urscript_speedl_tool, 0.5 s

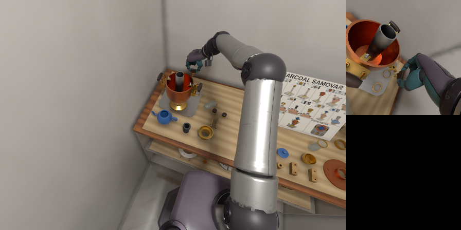R 115 634 674, 8 99 12, -93 3 36, 16, tips 15 25 124, 15 67 125, 7 45 63, -10 43 56, -22 42 50. Base. Camera 857, 0 86 51, 100 0 0

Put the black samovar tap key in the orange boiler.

speedl(in_tool([0.012, 0.053, 0.039, 0.00, 0.00, 0.00]), a=5)
rq_move(255)
set_thumb([0.000, 0.000, 0.000])
set_index([0.000, 0.000, 0.000])
set_middle([0.000, 0.000, 0.000])
set_ring([0.000, 0.000, 0.000])
set_little([0.000, 0.000, 0.000])
set_base([0.000, 0.000, 0.000])
